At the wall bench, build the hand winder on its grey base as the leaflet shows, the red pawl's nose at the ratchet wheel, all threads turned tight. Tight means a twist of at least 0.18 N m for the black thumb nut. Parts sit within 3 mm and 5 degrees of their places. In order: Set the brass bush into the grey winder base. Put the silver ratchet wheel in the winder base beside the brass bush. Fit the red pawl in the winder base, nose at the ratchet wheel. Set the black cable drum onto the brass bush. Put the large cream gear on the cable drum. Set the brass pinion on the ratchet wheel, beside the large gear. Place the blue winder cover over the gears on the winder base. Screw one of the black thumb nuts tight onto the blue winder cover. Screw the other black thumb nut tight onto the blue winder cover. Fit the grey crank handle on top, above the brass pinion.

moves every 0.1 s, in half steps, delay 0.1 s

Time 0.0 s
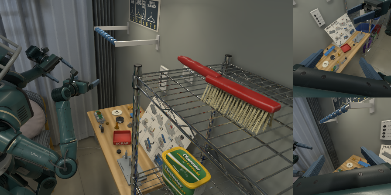C528 R430606494526507596596501474110e426666404 L389614523584550480455544422110e323633590

hold
R487490488
R469474472
R453458454
R443450446
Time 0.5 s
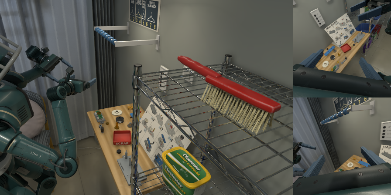C528 R426602490526507596596501474110e427664403 L389614523584550480455544422110e323633590

R440448443
R438448443
R445454449
R455460458
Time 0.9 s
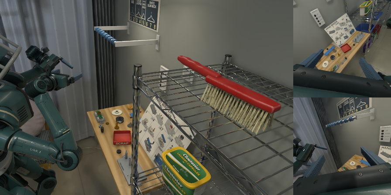C528 R412590478526507596596501474110e432651401 L389614523584550480455544422110e323633590

R471474471
R488488487
hold
R501500502
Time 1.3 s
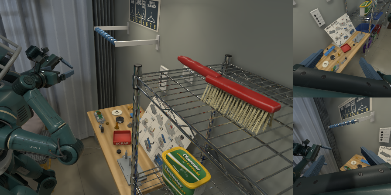C528 R407586473526507596597501474110e434641400 L389614523584550480455544422110e323633590

hold
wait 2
B503497498
B509491494
B516485489
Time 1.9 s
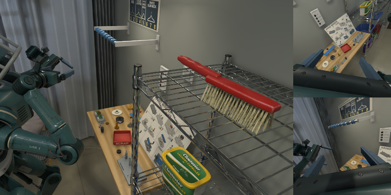C528 R407586472526507596596501474110e436641399 L390614522584550480455544422110e326633589

B521479485
B525474482
B529470480
B532468478
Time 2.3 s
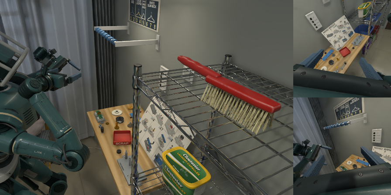C528 R421586463531507595595501469110e447641387 L406614514583550476451544425110e347633583

B534466476
B535464474
B535464475
B535464475
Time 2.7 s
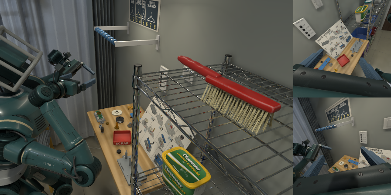C528 R439586450537507593593501463110e458641374 L428614502581550471447544428110e369633576

B533467477
B529470479
B525474482
B521478485
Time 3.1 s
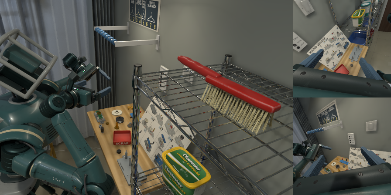C528 R459586432544507590590501456110e473641354 L452614484579550464441544432110e402633562

B517483488
B511489492
B505496496
hold
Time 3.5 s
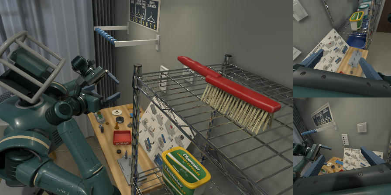C528 R467586424547507588588501453110e477641347 L462614477577551462439544434110e412633557

hold
hold
hold
hold
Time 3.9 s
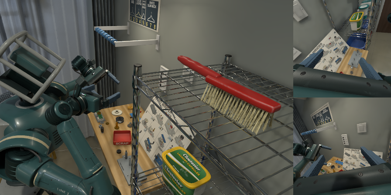C528 R467586425547507588588501453110e477641348 L461614477578550462439544434110e412633557

hold
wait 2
L503502501498500501500
L504506505496498502500
L506508508494498502500e496518500
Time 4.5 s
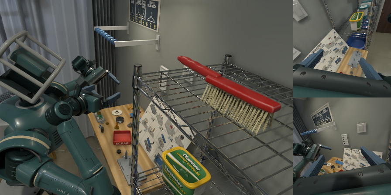C528 R467586424547507588588501453110e477641348 L461615477577550461439543434110e411634557

L508510510493496505500e499518498
L511512511492496506500e496522500
L512516513492496506500e495526498
L511518515490494506500e491530499
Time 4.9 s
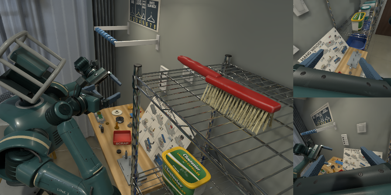C528 R467586424547507588588501453110e477641348 L464617480577551460439536429110e410639557

L512520519488492507500e487530499
L515524522488492507500e482534499
L516528524489492509500e480536499
L515532526487490510500e476538499
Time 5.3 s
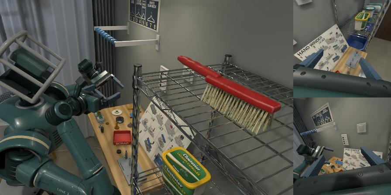C528 R467586425547507588588501453110e477641348 L467623484576552460442526423110e406647557

L515536531487488510500e471540499
L514540533487486512500e471538497
L513542536487484512500e468536496
L510546539487484512500e463534494
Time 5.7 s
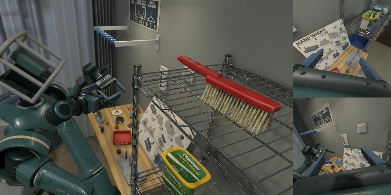C528 R467586424547507588588501453110e477641348 L470631491575554462449512415110e400655556

L509550542488484513500e457532496
L505552543489482515500e455528497
L501556545491480515500
L500560548491480515500
